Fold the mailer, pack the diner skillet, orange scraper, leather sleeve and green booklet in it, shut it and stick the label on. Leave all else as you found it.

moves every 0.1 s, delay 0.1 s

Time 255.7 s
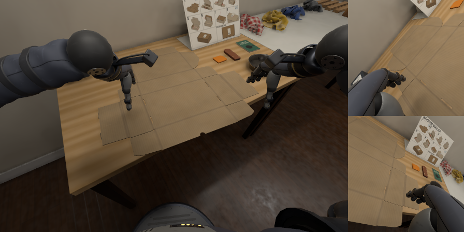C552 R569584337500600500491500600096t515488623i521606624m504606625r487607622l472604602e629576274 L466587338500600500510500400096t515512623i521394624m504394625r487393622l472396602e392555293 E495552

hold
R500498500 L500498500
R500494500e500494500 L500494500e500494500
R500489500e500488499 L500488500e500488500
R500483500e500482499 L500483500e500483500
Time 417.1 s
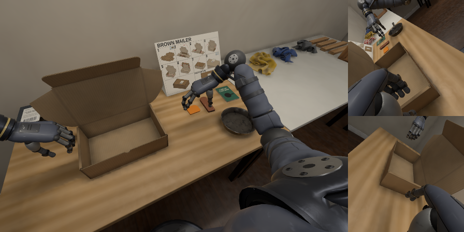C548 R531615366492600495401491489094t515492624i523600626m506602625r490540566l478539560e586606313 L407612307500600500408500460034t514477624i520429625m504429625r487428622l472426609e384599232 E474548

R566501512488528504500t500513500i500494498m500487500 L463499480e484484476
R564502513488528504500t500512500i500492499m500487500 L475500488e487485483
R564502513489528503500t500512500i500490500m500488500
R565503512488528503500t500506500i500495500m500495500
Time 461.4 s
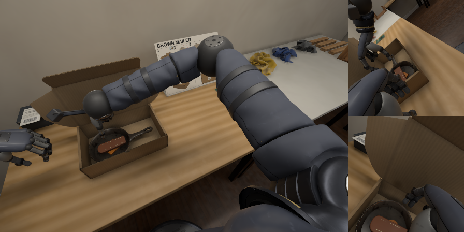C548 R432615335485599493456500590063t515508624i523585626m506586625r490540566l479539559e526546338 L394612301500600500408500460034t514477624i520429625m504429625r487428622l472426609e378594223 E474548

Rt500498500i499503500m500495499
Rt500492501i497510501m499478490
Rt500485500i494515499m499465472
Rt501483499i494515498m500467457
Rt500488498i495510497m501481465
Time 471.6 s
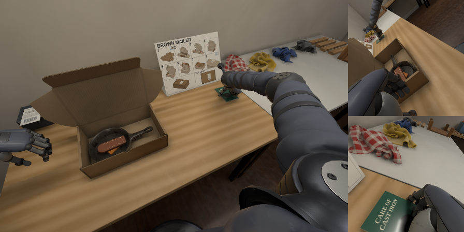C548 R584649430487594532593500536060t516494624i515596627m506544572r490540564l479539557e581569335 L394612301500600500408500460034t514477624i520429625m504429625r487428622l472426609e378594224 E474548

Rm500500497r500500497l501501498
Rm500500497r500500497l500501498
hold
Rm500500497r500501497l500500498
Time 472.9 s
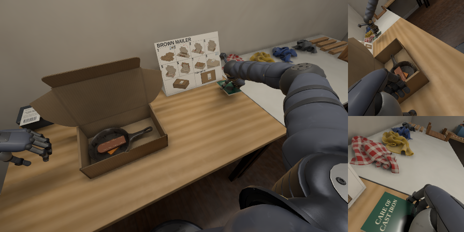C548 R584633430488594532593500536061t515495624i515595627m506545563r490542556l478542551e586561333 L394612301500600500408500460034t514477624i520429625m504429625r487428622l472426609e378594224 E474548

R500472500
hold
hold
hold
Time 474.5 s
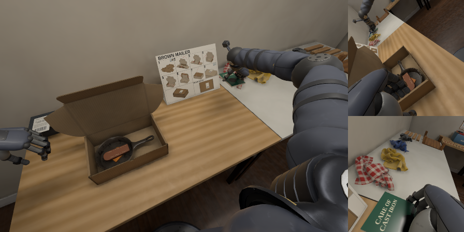C548 R584622430488594532593500536061t515495624i515595627m506545563r490542556l478542551e590555331 L394610301500600500408500460034t514477624i520429625m504429625r487428622l472426609e377594224 E474548

R500497500 L500498500
hold
hold
hold
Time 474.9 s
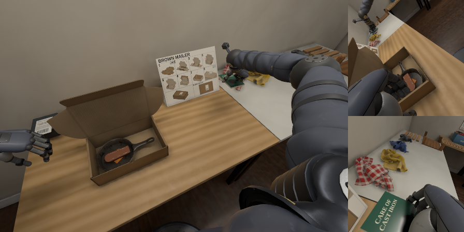C548 R584624430488594531593500536061t516494624i515595627m506545563r490543556l478542551e590555331 L394612301500600500408500460034t514477624i520429625m504429625r487428622l472426609e378594223 E474548

R497499496500499500500
R481501482500493500500
R465502467500487500500
R457503460500484500500
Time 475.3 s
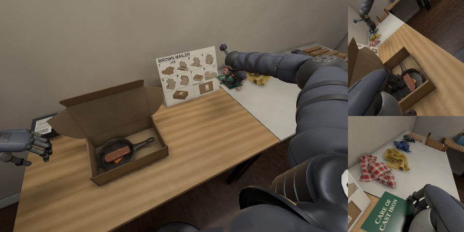C548 R576625422485594530589500546061t516495624i515595627m506545563r490543556l478542551e596554328 L394612301500600500408500460034t514477624i520429625m504429625r487428622l472426609e378594223 E474548

R455503459500484500500e518497487
R454504459500484501500e514497489
R454505459500483501500e510499492
R455505459499483500500e506500495
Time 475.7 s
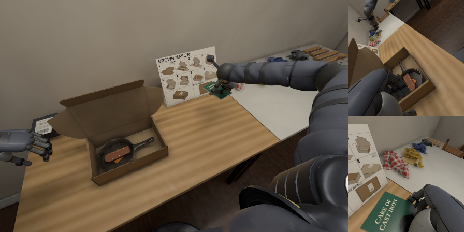C548 R558626407478594527577500563061t516495624i515595627m506545563r490543556l478542551e601553324 L394612301500600500408500460034t514477624i520429625m504429625r487428622l472426609e378594223 E474548

R456504459499484500500e504500497
R456504460500484500500e500501500
R455504460500484500500e497502503
R455504460499483500500e494501505
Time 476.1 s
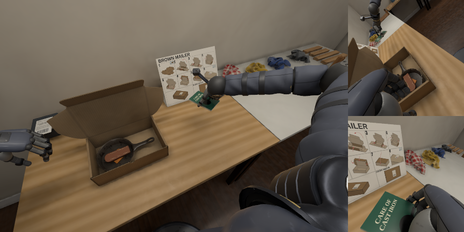C548 R538628389473594521560499580060t516495624i515595627m506545563r490543556l478542551e603553323 L394612301500600500408500460034t514477624i520429625m504429625r487428622l472426609e378594223 E474548

R455504460499483501500e489500508
R455505461500484501500e485500511
R453504463500484500500e479502515
R450504469499484500500e471501518
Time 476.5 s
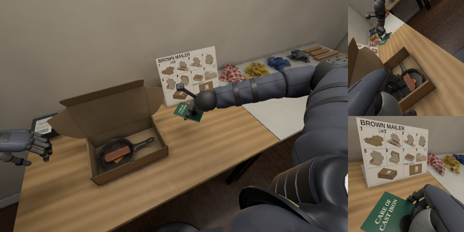C548 R516630369468594513535499594061t516495624i515595627m506545563r490543556l478542551e595554328 L394612301500600500408500460034t514477624i520429625m504429625r487428622l472426609e378594223 E474548

R446504474499484500500e467502520
R445504477500484500500e462504520
R445504477500484501500e459503518
R444504477500484501500e457501516
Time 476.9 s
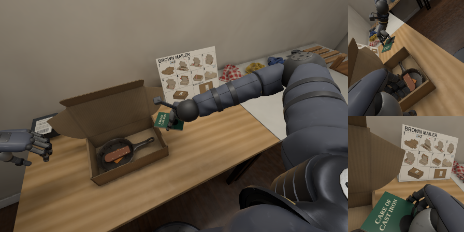C548 R495632359467594505515500599061t516495624i515595627m506545563r490543556l478542551e583555334 L394612301500600500408500460034t514477624i520429625m504429625r487428622l472426609e378594223 E474548

R444504477500484500500e457504513
R445504478500484500500e457504510
R445504477500484500500e455504507
R444503477500484501500t499521502e453504504
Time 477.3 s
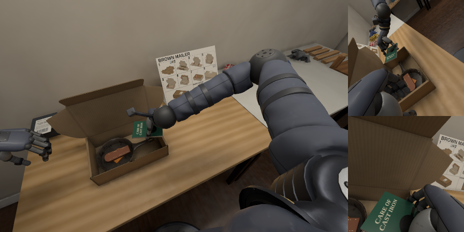C548 R470633349467594497490500600060t516495624i515595627m506545563r490543556l478542551e564555340 L394611301500600500408500460034t514477624i520429625m504429625r487428622l472426609e378594224 E474548

R444504477500484501500e456504502
R446505478500484501500e457504499
R449507480500485500500e458507496
R458514484500488500500e463512494
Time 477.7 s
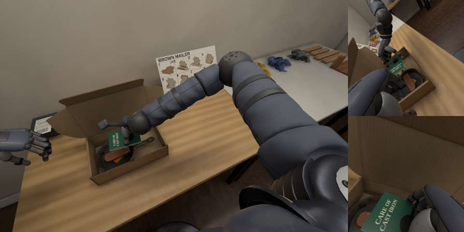C548 R446635339468594489466500594060t515495624i515595627m506545563r490543556l478542551e543558341 L394611301500600500408500460034t514477624i520429625m504429625r487428622l472426609e378594224 E474548

R469523489500492501500e473516494
R482534497500495501500e482522494
R492541503t502521502e488529493
R498541504e493530493
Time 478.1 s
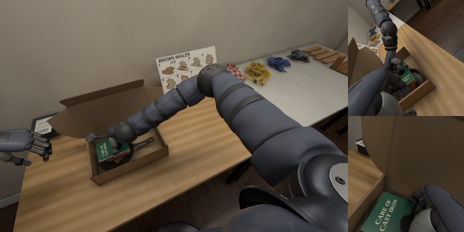C548 R434648335470594485456500590060t515495624i515595627m506545563r490543556l478542551e530565339 L394612301500600500408500460034t514477624i520429625m504429625r487428622l472426609e378594224 E474548

R501536503e495527493
R502529502
R501521501t500516502i500491502
R501511500t500505501i500497501e502513497
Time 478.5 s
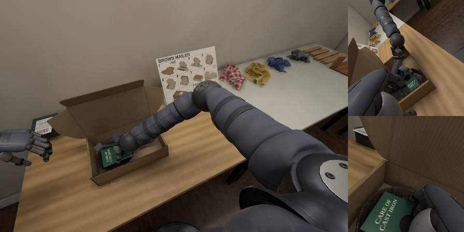C548 R433663335469594485456500590061t516495624i515595627m506545563r490543556l478542551e527576336 L394612301500600500408500460034t514477624i520429625m504429625r487428622l472426609e378594223 E474548

R501504501t500499500i500501500
Rt500498500i500502499
Rt499497500i500503499
Rt499497499
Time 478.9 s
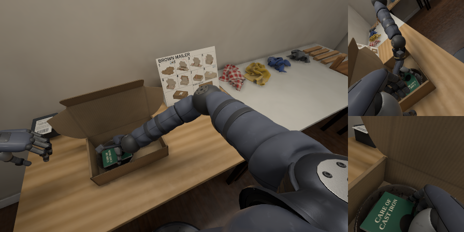C548 R433664336469594485456500590065t516491624i515596627m506545563r490543556l478542551e528579335 L394612301500600500408500460034t514477624i520429625m504429625r487428622l472426609e378594223 E474548

hold
hold
Rt501501501i500504499
hold
